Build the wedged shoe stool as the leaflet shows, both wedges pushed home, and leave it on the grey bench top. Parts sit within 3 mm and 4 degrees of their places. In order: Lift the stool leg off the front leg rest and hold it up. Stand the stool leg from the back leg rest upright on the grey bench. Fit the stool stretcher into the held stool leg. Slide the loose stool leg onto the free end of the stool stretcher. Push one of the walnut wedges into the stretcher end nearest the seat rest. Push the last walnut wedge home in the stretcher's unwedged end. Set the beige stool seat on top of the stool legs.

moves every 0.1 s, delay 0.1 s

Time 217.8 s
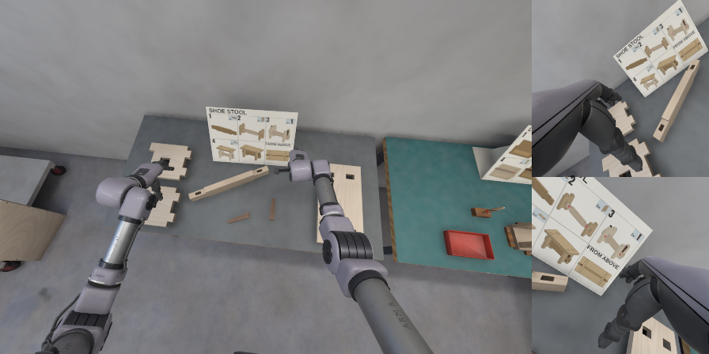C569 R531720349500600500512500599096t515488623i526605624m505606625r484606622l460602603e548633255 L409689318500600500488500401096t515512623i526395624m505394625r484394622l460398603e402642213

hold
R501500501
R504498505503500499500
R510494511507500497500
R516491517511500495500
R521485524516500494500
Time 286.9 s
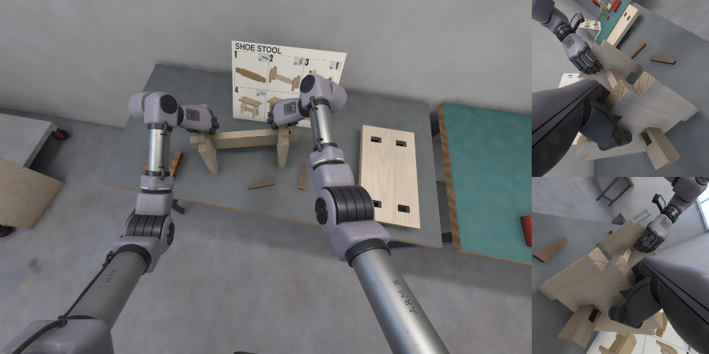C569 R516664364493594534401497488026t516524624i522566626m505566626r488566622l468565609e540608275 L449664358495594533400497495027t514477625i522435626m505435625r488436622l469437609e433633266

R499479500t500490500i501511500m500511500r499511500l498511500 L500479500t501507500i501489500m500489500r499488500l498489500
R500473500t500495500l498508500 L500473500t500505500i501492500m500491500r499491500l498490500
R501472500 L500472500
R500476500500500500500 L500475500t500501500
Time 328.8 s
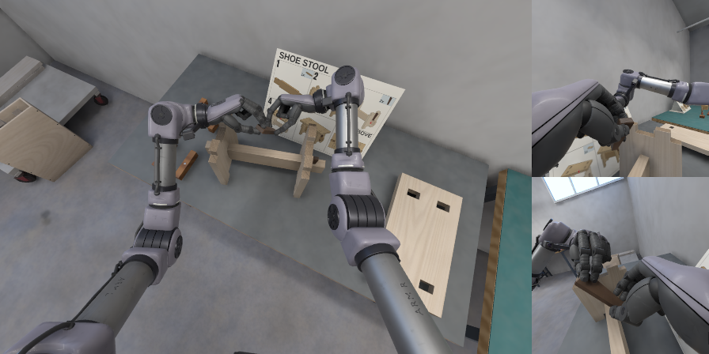C569 R507637344441562448430493571018t515527625i522561626m505559626r488542556l472539551e548614272 L498625335580554474442560446006t515465624i521444625m505444625r489460558l473462554e437639259

R509490508i501509500m500511500r500500507 Lt505471487m500516491r500499499l500499498
R511487510t500497500r500499506l500499505 L498499501
R511484511499501499500t500501500r500499505l500500504 L490495502498499500500
R509484510497502499500l500500503 L481491503496497501500
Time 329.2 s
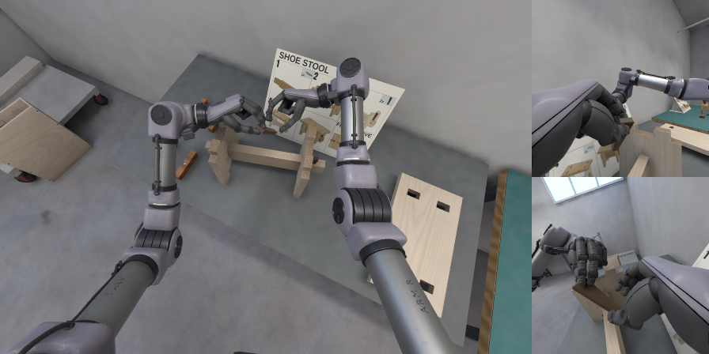C569 R510634346441562448430493571037t515520625i523572626m505572626r489541563l473538556e550609275 L497625335580554474442560446006t515465624i521444625m505444625r488458556l472461552e437639260

R504483509495503499500r500500502 L469485504495496503500
R500483507494504498500 L461481504493495504500
R497482506493504497500 L455477505492493504500
R495482504492505498500 L453477505491492504500
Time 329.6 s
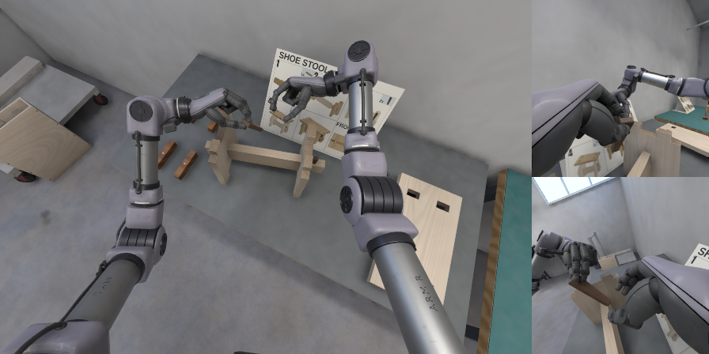C569 R512627350440560447433498574036t515521625i523572626m505573626r489540566l473538559e552603278 L486619337579555474443554438006t516465624i521444625m505445625r488458556l472461551e426636260

R495481504492506498500 L453479505490491505500
R496480505491506497500 L454481505489490505500
R496477506491506497500 L457487505488489506500
R496477506491507497500 L462494506488489506500
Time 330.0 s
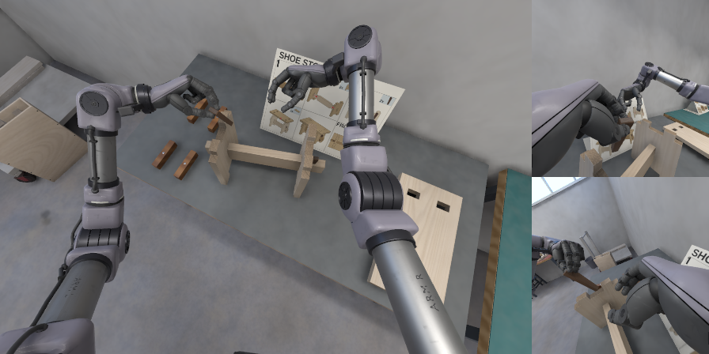C569 R510619352438556445439510579036t515521625i523572626m505573626r489540566l473538559e550599280 L466611339579557477448540424006t516465624i521444625m505445625r488458556l472461551e407629260

R496477505491508497500 L471505506488488506500
R495478505490508498500 L479514505488488505500
R495476505490508498500 L488523505488487505500
R495477505491507497500 L495529505488487505500
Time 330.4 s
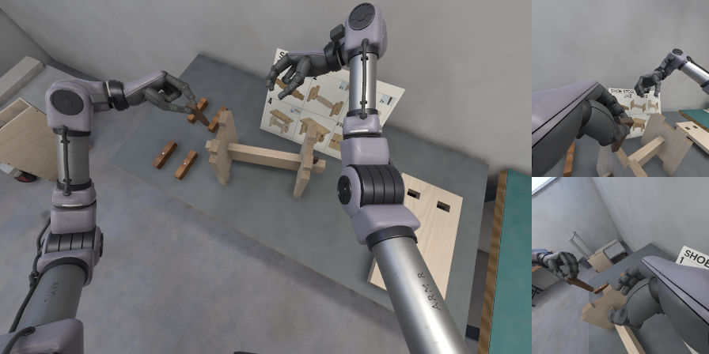C569 R508609354434551445448523583036t515521625i523572626m505573626r489540566l473538559e549595281 L453612341578560480460522411006t516465624i521444625m505445625r488458556l472461551e397625257

R496478504492507497500 L502532504489488504500
R497481504492507498500 L506533503490489503500
R497485503494506499500 L509531501493491502500t503471487m500516491r500499499l500499500
R498490502496504499500 L510526500495494502500
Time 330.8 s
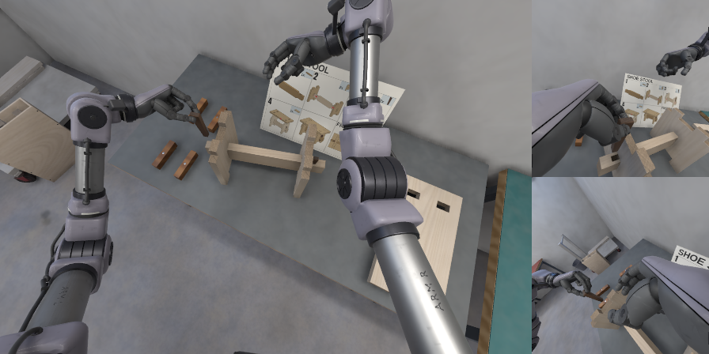C569 R507600356430546446458535584036t515521625i523572626m505573626r489540566l473538559e547590283 L453624343578561483475505403006t516465624i521444625m505445625r488458556l472461551e402631253

R498495500 L509521499
R499498500 L507516500499499501500
L505512499
L504508499
